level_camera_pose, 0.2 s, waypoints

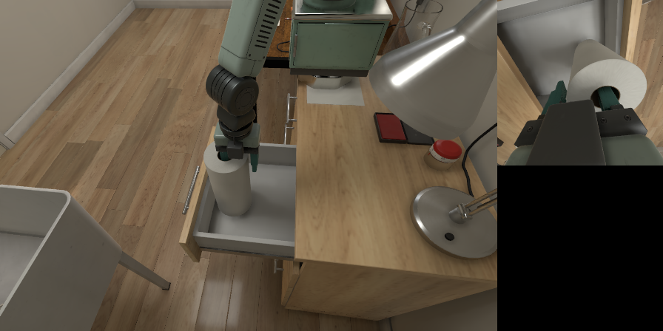R -43 505 379, 0 100 0, -99 0 12, 58. Camera 1369, -4 80 60, 100 5 0
R489626345500600500401500512058

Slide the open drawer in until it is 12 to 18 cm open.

R489616345501600500401501512058
